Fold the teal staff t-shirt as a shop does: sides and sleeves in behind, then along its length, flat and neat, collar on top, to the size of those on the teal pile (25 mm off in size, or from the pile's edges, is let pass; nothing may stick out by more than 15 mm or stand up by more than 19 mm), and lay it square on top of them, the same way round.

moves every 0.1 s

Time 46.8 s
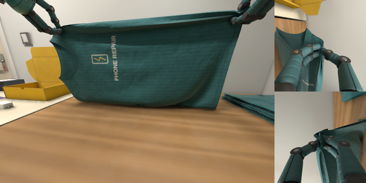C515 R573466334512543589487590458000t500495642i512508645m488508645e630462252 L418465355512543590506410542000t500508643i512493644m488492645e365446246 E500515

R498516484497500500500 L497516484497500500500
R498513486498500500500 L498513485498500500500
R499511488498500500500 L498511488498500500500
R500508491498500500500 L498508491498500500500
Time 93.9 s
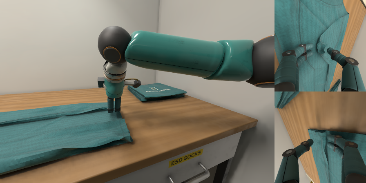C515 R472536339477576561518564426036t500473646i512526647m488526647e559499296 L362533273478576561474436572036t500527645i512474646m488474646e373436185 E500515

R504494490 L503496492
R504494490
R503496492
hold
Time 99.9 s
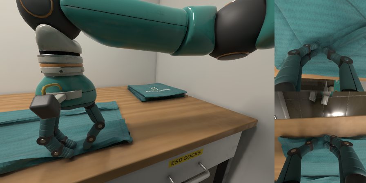C515 R465541291500600500406499465013t500484645i512515647m488515646e540486298 L363539281501600501592498539013t500516646i512485646m488485647e364437220 E500515

R500503500 L500503500
hold
Li500499501
hold
Rt500499501 Lt500501500
R501501500
R502500501 Li500498501
R505500502m500501501
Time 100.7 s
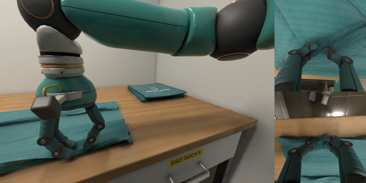C515 R465541291499600500406499465014t500484646i512515647m488515646e540486298 L363539281501600501592498539013t500516645i512486646m488485647e364437220 E500515

R508500503
R510500504
R511500504m500499500
R513501504m500498500 Li500497501
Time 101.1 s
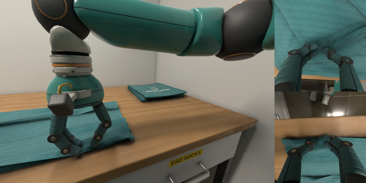C515 R469541293499600500406499465015t500484646i512515647m488517647e544486299 L363539281501600501592498539013t500516645i512486646m488485647e364437220 E500515

R514501505m500497500
R514500505
R514501505m500496499
R513501506m500495498
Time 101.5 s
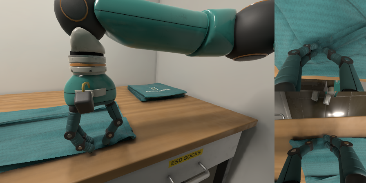C515 R475541295499600500406499465015t500484646i512515647m488517648e550486300 L363539281501600501592498539014t500516645i512485646m488485647e364437220 E500515

R513501505t500500499
R513501505
R512500505 Lm500499500
R512500505
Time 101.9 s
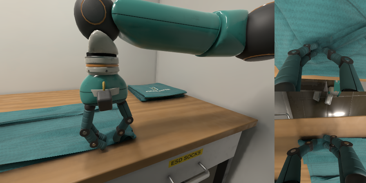C515 R481541297499600500406499465013t500484645i512515647m488513646e556486300 L363539281501600501592498539014t500516645i512485646m488485647e364437220 E500515

R512500505 Li500497501
R512499506
R512498506m500500501
R510496506m500501500
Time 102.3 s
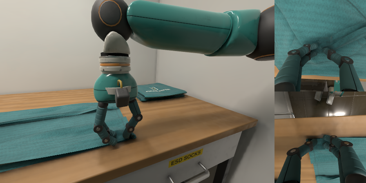C515 R486541299499600500406499465013t500484645i512515647m488513646e561486300 L363539281501600501592498539014t500516645i512485646m488485646e364437220 E500515

R507493505
R505491504m500502500
R503489503 Lm500499501
R502488503
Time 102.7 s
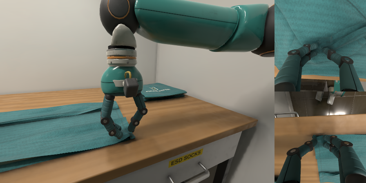C515 R489537301499600500406499465014t500484645i512515647m488515646e563483300 L363539281501600501592498539014t500516645i512485646m488485646e364437220 E500515

R501488502
R501489502
R501489502
R500491501
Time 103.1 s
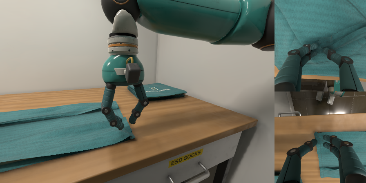C515 R489532302499600500406499465014t500484645i512515647m488515646e564481300 L363539281501600501592498539014t500516645i512485646m488485647e364437220 E500515

R499494500
R499496500
Li500497502
hold
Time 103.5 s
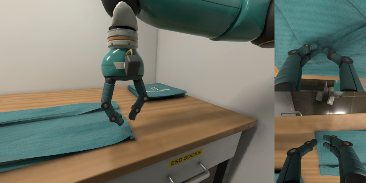C515 R489530302499600500406499465014t500484645i512515647m488515646e564480301 L363539281501600501592498539014t500516645i512485647m488485647e364437220 E500515

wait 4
Lm500500499
L500502501500501500500i500496501
L502501503499502500500
L504500506499503501500
L505500510499504501500i500497500
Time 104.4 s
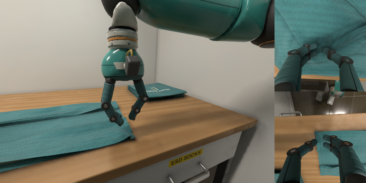C515 R489530302500600500406499465014t500484645i512515647m488515646e564480301 L363539282500600501593500537015t500516645i512483647m488485646e363438221 E500515

L507500513i500499500m500500501
L509500514
L510500514500501500500i500501500
L509500513i500502500
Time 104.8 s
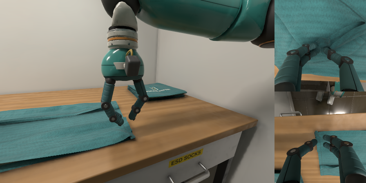C515 R489530302500600500406499465014t500484645i512515647m488515646e564480301 L367539288500600500594500534016t500516645i512482647m488484647e362441224 E500515

L509501513
L509501513i500503499
L509500514
L509501514i500503499
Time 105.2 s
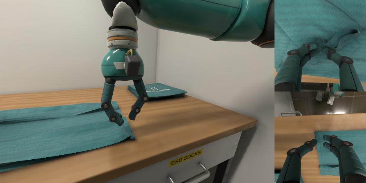C515 R489530302500600500406499465014t500484645i512515647m488515646e564480301 L371539294500600500594500534015t500516645i512484647m488485647e361445228 E500515

L509501513
L510500513
L509500513i500502499
L509501514
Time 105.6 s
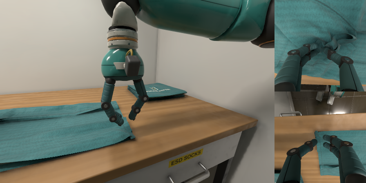C515 R489530302500600500406499465014t500484645i512515647m488515646e564480301 L375539299500600500594500534014t500516645i512485646m488485647e360450233 E500515

L509501513i500502500
L509500513
L510500513
L510500513
